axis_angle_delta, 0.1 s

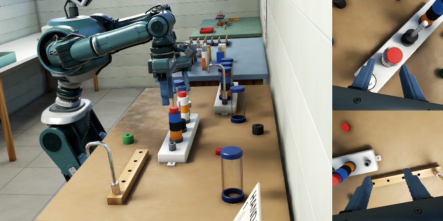R 503 -538 236, 2 1 -100, 1 -100 -1, 58. L 478 -157 158, 28 -41 -87, -84 -54 -1, 47. Base. Camera 753 -1750 588, -20 93 -30, 98 18 -8

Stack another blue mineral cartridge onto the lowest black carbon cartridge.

right position: 0.0 0.1 0.1; rotation: -0.82 -0.47 0.33 0.1
left position: -1.4 4.9 1.1; rotation: 0.11 0.07 0.99 5.5
